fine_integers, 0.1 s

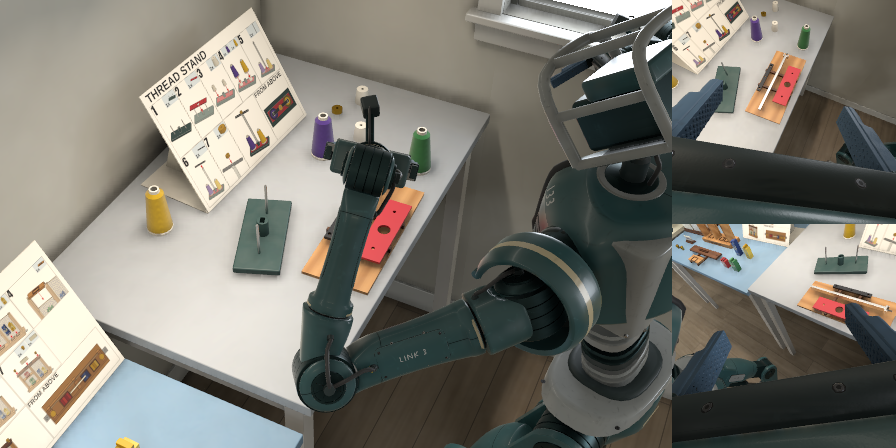R 252 -260 409, 46 77 -44, 84 -53 -5, 110. L 368 192 487, 48 -67 -57, -86 -49 -14, 110. Base. Camera -300 1085 1404, 46 -56 -69, -77 -64 1
25225,-26009,40924,-20195,-10741,-12196,11000,36753,19158,48668,21224,-13391,12133,11000,0,0,0

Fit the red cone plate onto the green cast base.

25443,-26028,40838,-20196,-10730,-12159,11000,37015,19131,48585,21234,-13386,12092,11000,4110,-1320,194
